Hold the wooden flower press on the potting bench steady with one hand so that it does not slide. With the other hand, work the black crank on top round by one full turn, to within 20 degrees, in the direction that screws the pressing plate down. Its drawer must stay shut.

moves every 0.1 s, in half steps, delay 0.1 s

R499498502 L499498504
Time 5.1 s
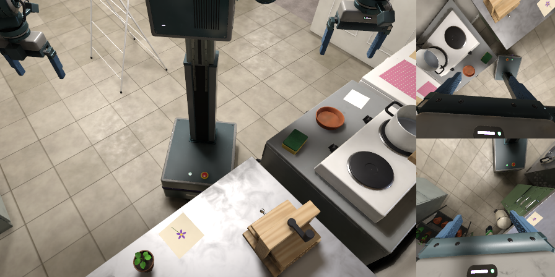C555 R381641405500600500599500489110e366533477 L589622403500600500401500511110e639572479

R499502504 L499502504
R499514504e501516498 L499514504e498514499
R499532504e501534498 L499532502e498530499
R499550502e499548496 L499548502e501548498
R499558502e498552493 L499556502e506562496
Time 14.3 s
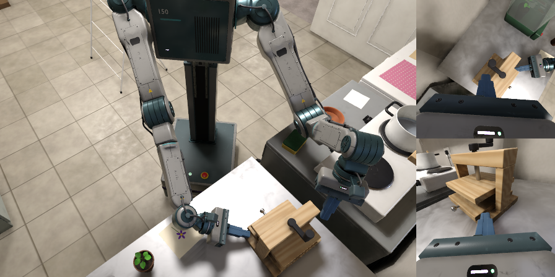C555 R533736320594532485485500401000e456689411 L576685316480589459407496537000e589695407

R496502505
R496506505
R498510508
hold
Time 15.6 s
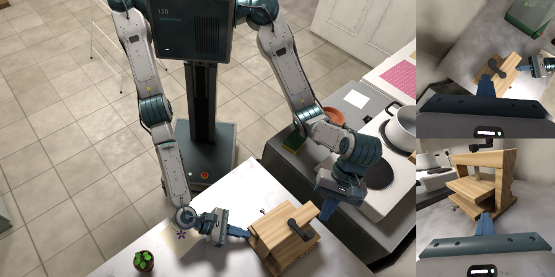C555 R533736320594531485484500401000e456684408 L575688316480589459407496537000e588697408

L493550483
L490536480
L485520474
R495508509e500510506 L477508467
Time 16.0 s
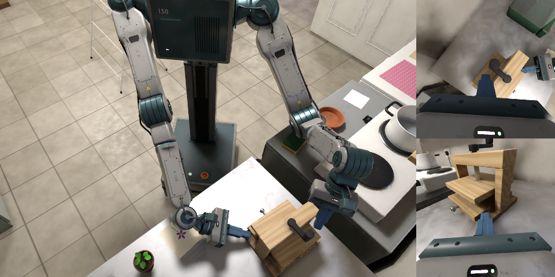C555 R533736320594531485485500401000e456683407 L574697313480589459407496537000e586700410

L465502459500500500500
R496510507 L451498455
R498510508 L441498456
L432498463
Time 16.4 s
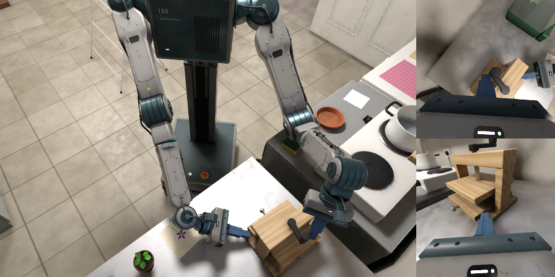C555 R533736320594531485484500401000e456684408 L568699307480589460407496538000e578698405

L426498476
L425498491
L428498508
L432502522
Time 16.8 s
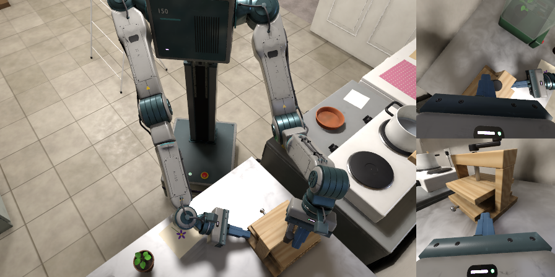C555 R533736320594531485485500401000e456682407 L556698302480589459407496538000e567698400

L440502537
L451502547
L467502559
L480502563
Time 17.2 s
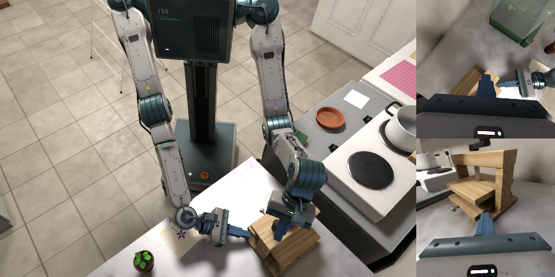C555 R533736320594531485484500401000e456682407 L545698308480589459407496538000e560703403

L495502568
L506502567
R496510507 L520502563
L532500558
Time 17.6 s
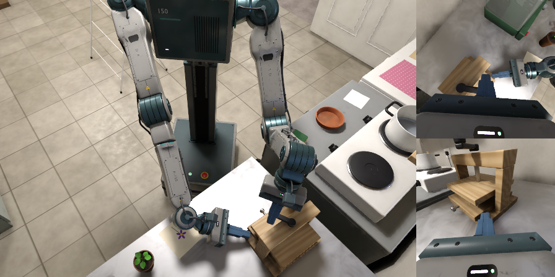C555 R533736320594531485484500401000e456682407 L543698319480589459407496538000e562709409

L544500554
L553500551
L562500541
L570500531
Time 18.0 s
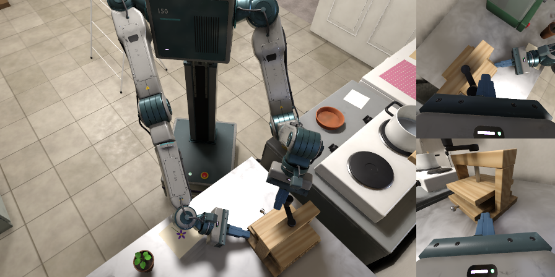C555 R533736320594531485484500401000e456682407 L550699330480589459407496537000e573713416

L573500515
L573498500
L568498484
L562498470
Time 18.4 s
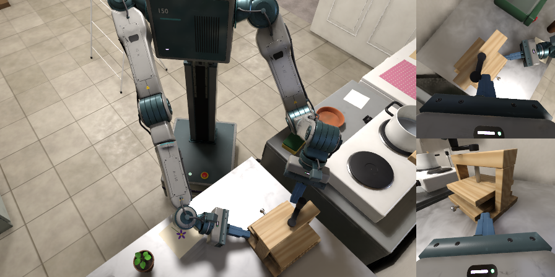C555 R533736320594531485484500401000e456682407 L563699333480589459407496538000e589710421

L550498455
L539498445
L522498438
L511500434
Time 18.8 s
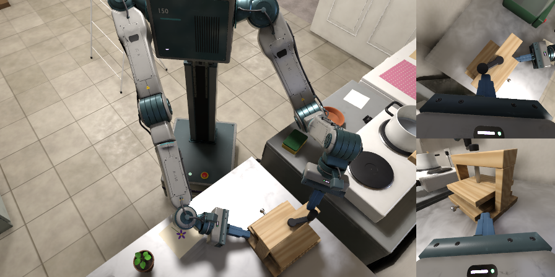C555 R533736320594531485484500401000e455682407 L573699326480589460407496538000e593705419

L497500436
L489498444
L484498457
L485498468
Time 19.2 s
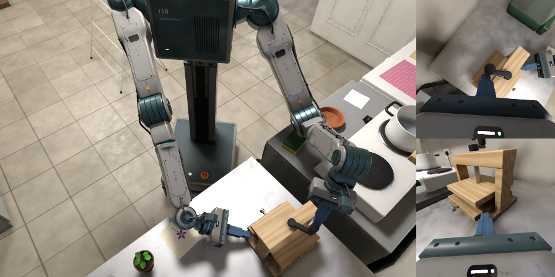C555 R533736320594531485484500401000e456682407 L574699315479589460407496538000e587701411

L491498482
hold
hold
hold
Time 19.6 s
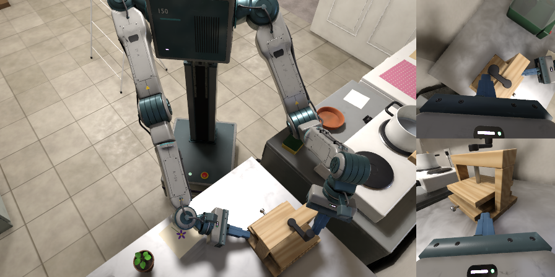C555 R533736320594531485484500401000e455682407 L572699311480589460407496538000e584700408

hold
L498500499
L499502497
hold
L499502497
hold
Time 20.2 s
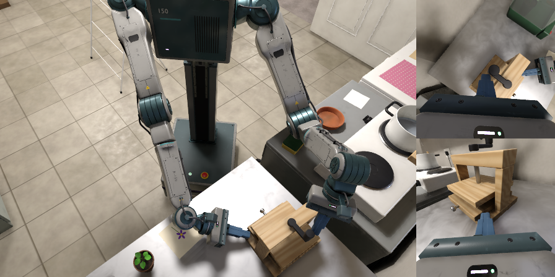C555 R533736320594531485484500401000e455682407 L572699311480589459407496538000e583700408

hold
R498500506e503530516 L501484503498500499500
R496490505 L501466509496500501500
R488478505 L501448517492500499500
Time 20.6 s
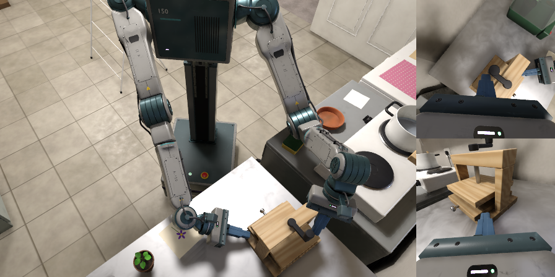C555 R533736320594532485485500401000e456683407 L573698311480589459407496538000e583700408

R476464503 L498438525490498499540
R458452501 L495434534488498498540
R441444500500500500540 L492436539488498498540
R427436498500500500540 L488444543490500499540
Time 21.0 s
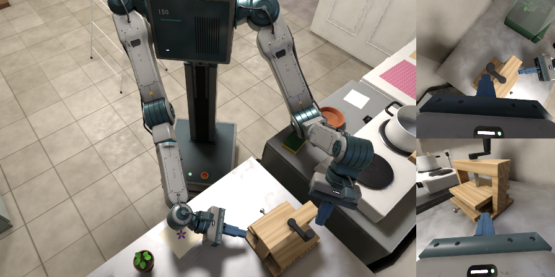C555 R528730319593533485484500401000e456694414 L573687315481586453407499537003e587699409

R423430498500500500540 L486448544490500499540
R424430501500500500540 L485452548490498499540
R431432505498500499540 L482454551490498499540
R446440506499500497540 L483460547492498499535
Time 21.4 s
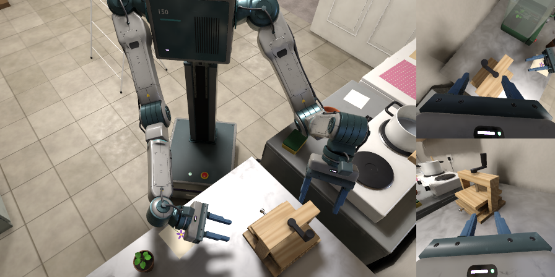C555 R514718318593533485484500401050e452700417 L570678323482583447407503536086e591699412

R458452506501500498540 L485468541492500498500
R476472503500498500530 L490480526
hold
hold
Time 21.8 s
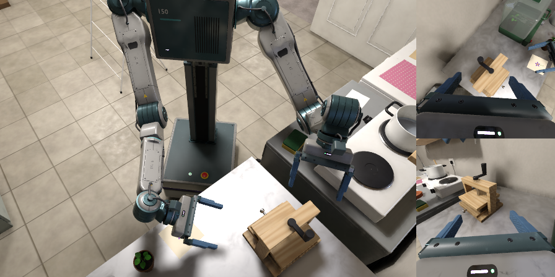C555 R508711319593533485484500401110e448702417 L568673329483581444407505535110e594699414

L497498501
hold
hold
hold
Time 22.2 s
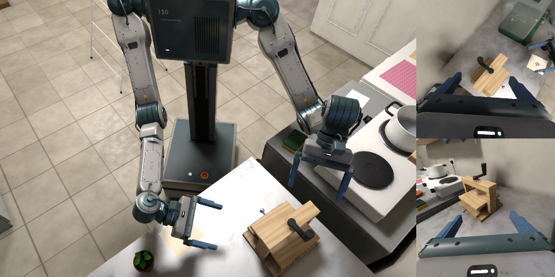C555 R508711318593533486485500401110e448701417 L568674329483581444407505535110e593699414

L497496503
L498494506
hold
hold
L497496503
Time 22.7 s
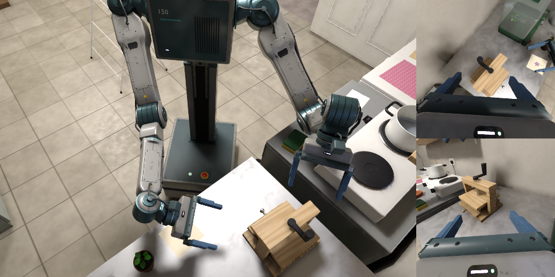C555 R508711318593533486485500401110e448701417 L568673329483581444407505536110e594699414

hold
hold
hold
hold
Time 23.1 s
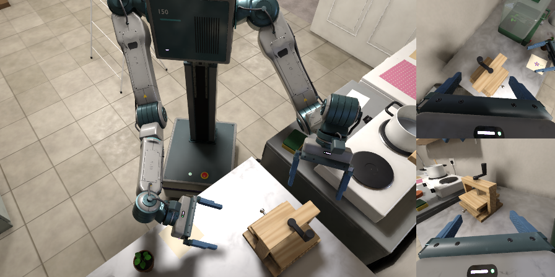C555 R508711318593533486485500401110e448701417 L568673329483581444407505535110e593699414

hold
hold
hold
hold
